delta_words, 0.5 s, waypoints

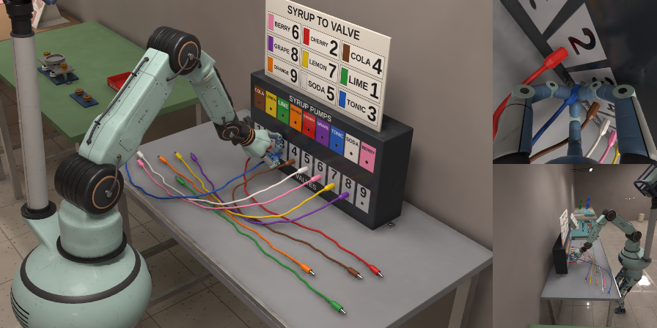R 89 1032 1731, 59 69 43, 79 -37 -50, 13, tips 0 -16 132, 11 6 131, -13 8 132. Base. Camera 1101, 0 52 85, 100 0 0

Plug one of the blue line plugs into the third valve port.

R right 6 up 2 away 4 tipaway 6 tipright 7 close 13t500510494i490495493m513492491 B500500500
